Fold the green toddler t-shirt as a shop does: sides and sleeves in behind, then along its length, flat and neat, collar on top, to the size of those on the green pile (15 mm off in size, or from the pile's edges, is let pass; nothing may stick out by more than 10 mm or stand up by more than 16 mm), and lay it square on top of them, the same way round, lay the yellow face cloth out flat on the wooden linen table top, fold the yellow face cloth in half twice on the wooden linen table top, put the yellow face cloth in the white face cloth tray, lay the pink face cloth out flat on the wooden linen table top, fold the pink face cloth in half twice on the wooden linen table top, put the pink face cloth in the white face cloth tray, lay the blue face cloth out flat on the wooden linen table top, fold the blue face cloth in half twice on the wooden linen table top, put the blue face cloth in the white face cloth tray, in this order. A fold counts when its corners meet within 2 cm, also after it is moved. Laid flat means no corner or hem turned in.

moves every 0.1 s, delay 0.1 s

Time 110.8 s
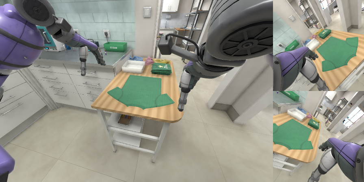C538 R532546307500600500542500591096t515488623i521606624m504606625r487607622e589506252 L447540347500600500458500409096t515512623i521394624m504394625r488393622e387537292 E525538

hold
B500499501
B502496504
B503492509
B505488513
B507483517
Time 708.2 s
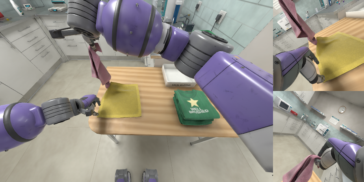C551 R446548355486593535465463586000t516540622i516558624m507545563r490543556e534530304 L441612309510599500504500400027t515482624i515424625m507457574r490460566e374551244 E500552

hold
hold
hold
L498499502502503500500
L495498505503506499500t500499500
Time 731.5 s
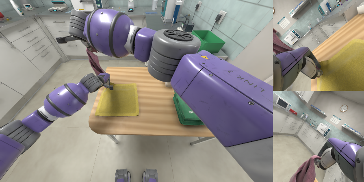C551 R432559373486593535465462586000t516540622i516558624m507545563r490543556e514527299 L446615356493598521496521402001t515465624i516442625m506456575r490460566e399576264 E500552

hold
hold
hold
hold
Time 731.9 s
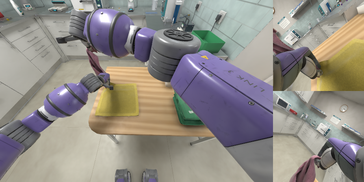C551 R432559373486593535465462586000t516540622i516558624m507545563r490543556e514527299 L446615356493598521496521402001t515465624i516442625m506456575r490460566e399576264 E500552

hold
hold
hold
hold
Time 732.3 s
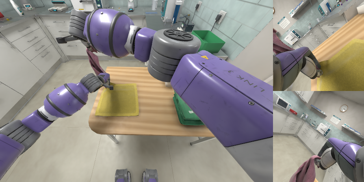C551 R432559373486593535465462586000t516540622i516558624m507545563r490543556e514527299 L446615356493598521496521402001t515465624i516442625m506456575r490460566e399576264 E500552

hold
L500503501
L499505501
L499507501
L499507501
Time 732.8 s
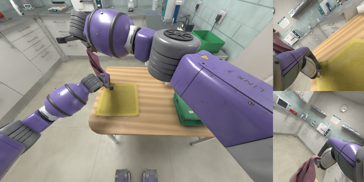C551 R432559373486593535465462586000t516540622i516558624m507545563r490543556e514527299 L446616357493598521496521402001t515465624i516442625m506456575r490460566e399577264 E500552

L499508502
L499507502
hold
hold
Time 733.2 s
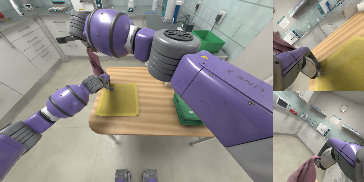C551 R432559373486593535465462586000t516540622i516558624m507545563r490543556e514527299 L445619357493598521496521402001t515465624i516442625m506456575r490460566e400578264 E500552

L500500500
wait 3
L500502500
L500504501
L500505501
L500504501
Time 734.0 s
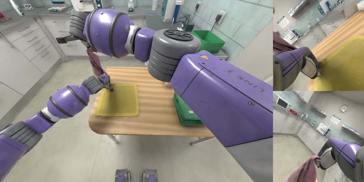C551 R432559373486593535465462586000t516540622i516558624m507545563r490543556e514527299 L445620358493598521496521402001t515465624i516442625m506456575r490460566e400578264 E500552

L499505501
Li499499500
L499504500
hold
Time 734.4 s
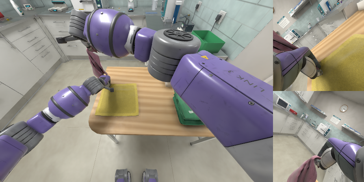C551 R432559373486593535465462586000t516540622i516558624m507545563r490543556e514527299 L445621358493597521496521402000t515464624i516442625m506456575r490460566e401578264 E500552

L500504500
L499504501t501501501
L499504501t501501501
hold
Lt501502501
hold
L499505500
L499508501t501503501
L499510501
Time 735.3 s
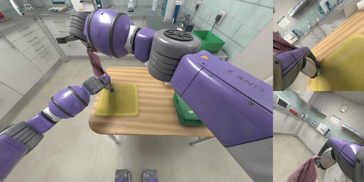C551 R432559373486593535465462586000t516540622i516558624m507545563r490543556e514528299 L445621358493597521496521402000t515464624i516441625m506456575r490460566e401578264 E500552

L499513501
L498515502
L498516502499499500500t502504501
L497516501t503505502
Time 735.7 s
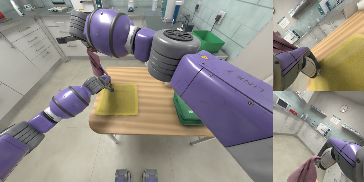C551 R432559374486593535465462586000t516540622i516558624m507545563r490543556e514528300 L445622359493597522496522402000t513462624i516441625m506456575r490460566e401579265 E500552

L497517501t504507502i500501500
hold
L498518501t504509503
Lt504510503
Lt505510503
Lt505511503
hold
Lt506512503
hold
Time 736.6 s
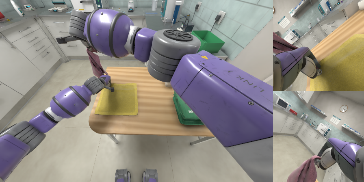C551 R432559374486593535465462586000t516540622i516558624m507545563r490543556e514528300 L445622360493597522496522402000t514462623i516442626m506456575r490460566e402579265 E500552

Rt501511496i502488496 Lt506513504
R499499503t502522490i504478490m500500501r500499501 Lt506513504
R498496504t503527486i505472485 Lt507514504
R498495504t503528486i505472485 L498519499
R498495504i504471485r500501499 Lt507515503
R498496504m500500499
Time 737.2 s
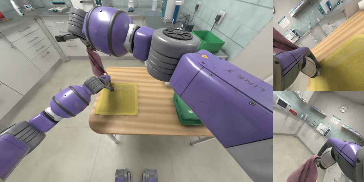C551 R431557374486593535465462586000t517542622i517558624m507545563r490542557e513527300 L445622360493597522496522402000t515462624i516442626m506456575r490460566e401579265 E500552

R498495504t503528485i505470484
R499495504 Lt507516503i500500499
R499495504
R498496504
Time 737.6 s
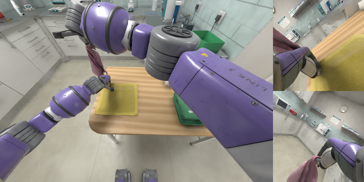C551 R431555374486593535465462586000t516542622i517558624m507545563r490543556e512526299 L445622360493597522496522403000t515463624i516442625m506456575r490460566e401579265 E500552

R498496504 Lt507517503
R498495504t503529485 Lt502503501i500501500m500500499
R498495504 Lt501496499i501505499m500500497r500500498
R498495504 Lt501491497i501509497r500500497
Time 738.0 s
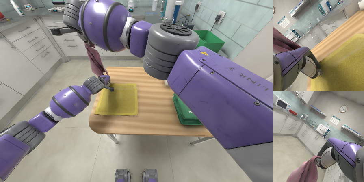C551 R430552375486593535465462586000t516542622i517558624m507545563r490543556e510524298 L445622360493597522496522402000t514462623i516442625m506456574r490460566e401579265 E500552

R498495504i506469484 Lm500500497
R498495504 L499516500m500500497r500500497
R498495503 L499517499m500500497r500500497
R498495503t504530484 L499518499i501506498m500500497
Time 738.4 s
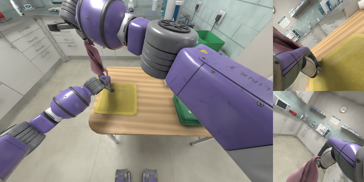C551 R430550376486593535465462586000t516542623i516558624m507545562r490543556e508523297 L445623360493597523497522403000t515455620i516445624m507456570r490460562e402579265 E500552

R499495503i507469483 Lm500500497r500500497
L498519499m500500497
R499499503 Lt501499501m500500497r500499497
Lm500500497
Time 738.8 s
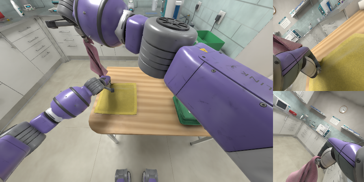C551 R430548376486593535465462586000t516542623i516558624m507545562r490543556e508522297 L445623360494597523497523403000t515455620i516445624m507456566r490459559e402579265 E500552

Lm500500497r500499498
Lm500499498r500499499
Lr500499499
Lr500499499
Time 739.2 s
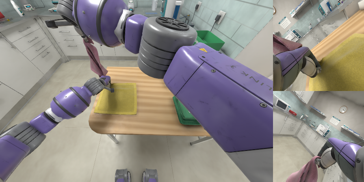C551 R430548376486593535465462586000t516542623i516558624m507545562r490543556e507522297 L445623360494597523497523403000t515454621i516444624m507455563r490458556e402579265 E500552

Lt501500501
Lt501501501i501506498
hold
hold
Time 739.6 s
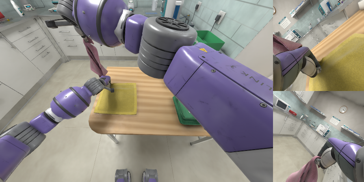C551 R430548376486593535465462586000t516542623i516558624m507545562r490543556e507522297 L445623360494597523497523403000t515454621i516444624m507455563r490457556e402579265 E500552

hold
hold
R499499503
R499498504e498493499
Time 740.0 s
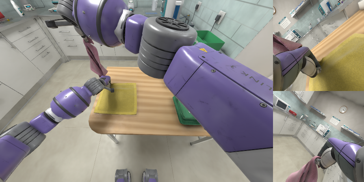C551 R430548376486593535465462586000t516542623i516558624m507545562r490543556e507522297 L445623360494597523497523403000t515454621i516444624m507455563r490457556e402579265 E500552

R498496504
R498496504
R498496503
R498496503
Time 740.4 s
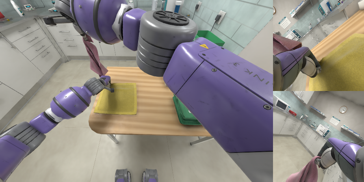C551 R429546377486593535465462586000t516541623i516557624m507545562r490543556e506520296 L445623360494597523497523403000t515454621i516444624m507455563r490457556e402579265 E500552

hold
hold
hold
hold
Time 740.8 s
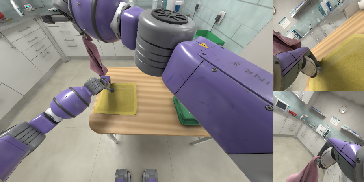C551 R429545377486593535465462586000t516541623i516557624m507545562r490543556e505519296 L445623360494597523497523403000t515454621i516444624m507455563r490457556e402579265 E500552

hold
hold
hold
hold
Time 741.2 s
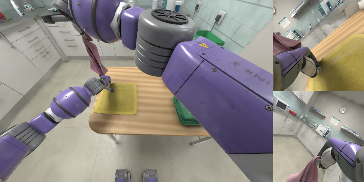C551 R429545377486593535465462586000t516541623i516557624m507545562r490543556e505519296 L445623360494597523497523403000t515454621i516444624m507455563r490457556e402579265 E500552

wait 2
R500500503
R502498502
R503496501
R503496500
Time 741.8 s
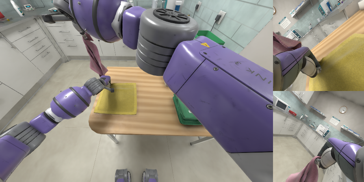C551 R430545377486593535465462586000t516541623i516557624m507545562r490543556e506519296 L445623360494597523496523403000t515454621i516444624m507455563r490457556e402579265 E500552

R503496500500500500500
R503496501 L498519499
R503496501e507493502
R503495500
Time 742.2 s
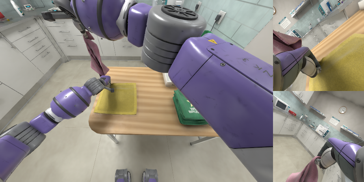C551 R431543376486593535465462586000t516541623i516557624m507545562r490543556e509518298 L445623360494597523496523403000t515454621i516444624m507455563r490457556e402579265 E500552

R504495500
R503496500
R503495501
R503495501
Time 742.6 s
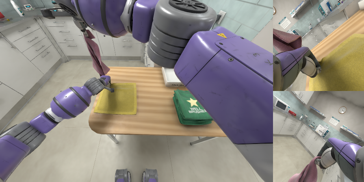C551 R433542375486593535465462586000t516541623i516556624m507545562r490543556e512516299 L445623360493597523496523403000t515454621i516444624m507455563r490457556e402579265 E500552

R504495501 Li501507498
R503495500t504532483
R503495500
R503495500
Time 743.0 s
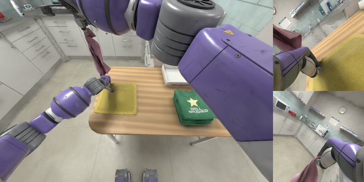C551 R435540374486593535465462586000t515540623i516556624m507545562r490543556e515515300 L445623360493597524496523403000t515454621i516444624m507455563r490457556e402579265 E500552

R503494500 L498520498i501506498
R503494500
R503494500i506470483
R504494501
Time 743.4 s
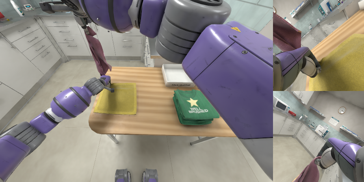C551 R436538373486593535465462586000t515540623i516556624m507545562r490543556e517514300 L445623360493597524496524403000t515454621i516444624m507455563r490457556e402579265 E500552

R504494500
R503494500 Li501507498
R503494500
R503493500
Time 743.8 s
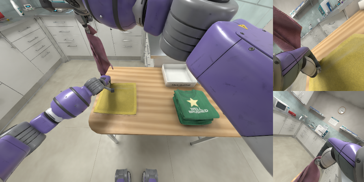C551 R438536372486593535465462586000t515540623i517556624m507545562r490543556e520513301 L445623360493597524496524403000t515454621i516443624m507455563r490457556e402579264 E500552

R504493500e504492501
R503493500e504491500
Re504493499 Li501506498
L498520497
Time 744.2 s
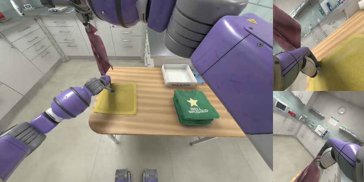C551 R439535372486593535465462586000t515539623i517555624m507545562r490543556e521512301 L445623360493597524496524403000t515454621i516443624m507455563r490457556e402579264 E500552

hold
R500497501 Li501507498
Lt501500501i501508498
hold
hold
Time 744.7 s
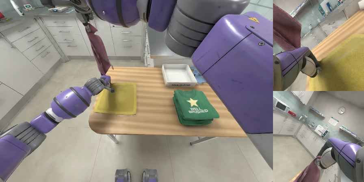C551 R439535372486593535465462586000t515539623i517555624m507545562r490543556e521511301 L445623360493597524496524403000t515454621i516443624m507455563r490457556e402579264 E500552

Lt501502501i501506498
Lt501504502i501505499
Lt501505502i501503499m500501501r500500501
L498521497t501506502m500501502r500501502
